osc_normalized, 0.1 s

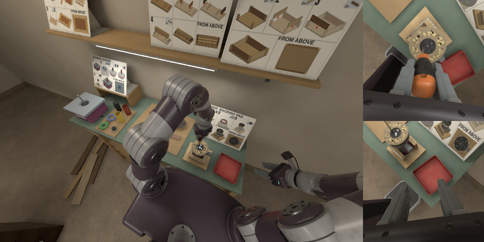R 324 -247 376, 33 47 -82, 81 -58 -1, 50. L 402 81 323, 1 0 -100, 59 -81 1, 33. Base. Camera 9 30 977, 55 25 -79, 42 -91 0

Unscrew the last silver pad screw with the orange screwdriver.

[0.000, 0.000, 0.000, 0.000, 0.000, 0.000, -0.07, 0.000, 0.003, 0.001, -0.003, -0.001, 0.313, 0.99, 0.000, 0.000, 0.000]
